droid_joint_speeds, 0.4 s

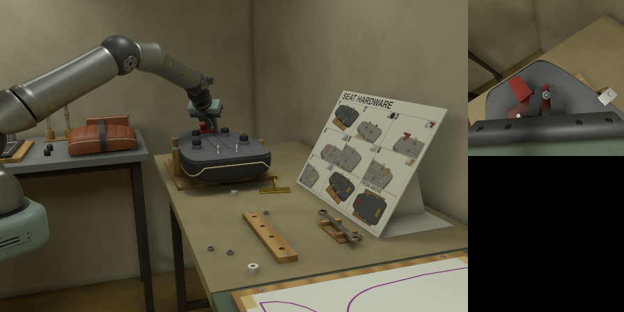R joints 9 61 31 57 -19 28 -14, 853 123 122, 59 28 -75, 44 -90 1, 12. Torso joints 508. Base. Camera -273 -1050 418, 70 67 -25, 68 -73 -4

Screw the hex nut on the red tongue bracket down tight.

[-0.99, -0.11, -1.54, -0.02, 0.01, 0.05, 2.05, 1.00, 0.000, 0.000, 0.000, 0.000]
